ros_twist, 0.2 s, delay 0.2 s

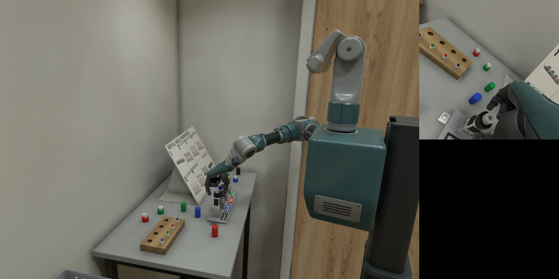R 484 -149 110, 0 0 -100, 97 25 0, 26, tips 15 19 125, 15 75 126, 6 43 74, -10 41 66, -22 39 59. Base. Camera 1 799 617, 46 -85 -26, -88 -48 1

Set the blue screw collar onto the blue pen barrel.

twist: {linear: {x: 0.032, y: -0.156, z: 0.050}, angular: {x: 0.00, y: 0.00, z: 0.00}}
gripper: {position: 0.026}
thumb: {thumb_x: 0.000, thumb_y: 0.000, thumb_z: 0.000}
index: {index_x: 0.000, index_y: 0.000, index_z: 0.000}
middle: {middle_x: 0.000, middle_y: 0.000, middle_z: 0.000}
ring: {ring_x: 0.000, ring_y: 0.000, ring_z: 0.000}
little: {little_x: 0.000, little_y: 0.000, little_z: 0.000}
cmd_vel: {linear: {x: 0.000, y: 0.000}, angular: {z: 0.00}}
